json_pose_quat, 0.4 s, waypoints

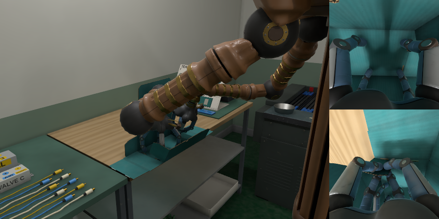R 647 -155 52, 44 -1 -90, -50 83 -25, 4, tips 0 -18 171, 15 -4 172, 2 6 176, -7 -3 176. L 626 18 21, 0 0 -100, -70 71 0, 125, tips 0 72 179, 76 -1 179, 0 -72 179, -77 -1 179. Base. Camera -146 939 642, 59 -73 -33, -78 -62 -1
{"right": {"position": [0.647, -0.155, 0.052], "rotation": [0.212, -0.286, 0.932, -0.071], "gripper": 0.004, "thumb": [0.000, -0.018, 0.171], "index": [0.015, -0.004, 0.172], "middle": [0.002, 0.006, 0.176], "ring": [-0.007, -0.003, 0.176]}, "left": {"position": [0.626, 0.018, 0.021], "rotation": [0.001, -0.378, 0.926, -0.002], "gripper": 0.125, "thumb": [0.000, 0.072, 0.179], "index": [0.076, -0.001, 0.179], "middle": [0.000, -0.072, 0.179], "ring": [-0.077, -0.001, 0.179]}, "base": [0.000, 0.000, 0.000]}

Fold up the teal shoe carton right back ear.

{"right": {"position": [0.650, -0.140, 0.032], "rotation": [0.193, -0.188, 0.962, -0.043], "gripper": 0.000, "thumb": [0.000, -0.006, 0.165], "index": [-0.008, 0.000, 0.156], "middle": [0.000, -0.028, 0.146], "ring": [0.028, 0.000, 0.147]}, "left": {"position": [0.622, 0.016, 0.005], "rotation": [0.000, -0.381, 0.924, 0.001], "gripper": 0.126, "index": [0.085, -0.003, 0.181], "middle": [-0.001, -0.073, 0.179], "ring": [-0.073, 0.001, 0.180]}, "base": [0.000, 0.000, -0.001]}
